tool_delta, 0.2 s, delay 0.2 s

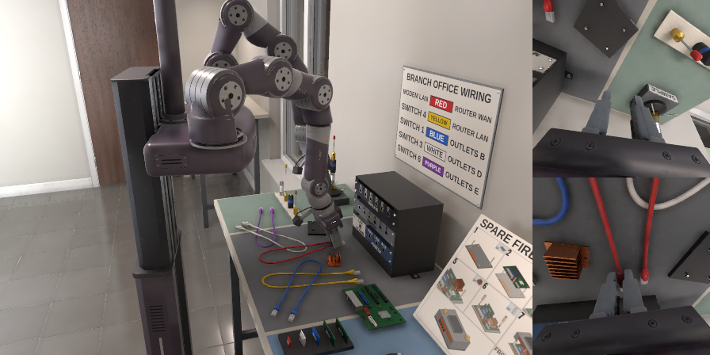R 205 706 1192, 33 94 13, -36 0 93, 12. L 194 601 1396, 33 93 19, -51 0 86, 32. Base. Camera 735, -1 38 93, 100 2 0

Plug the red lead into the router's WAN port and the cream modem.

R488458468489499504488 L547434494500500500500 B500500500
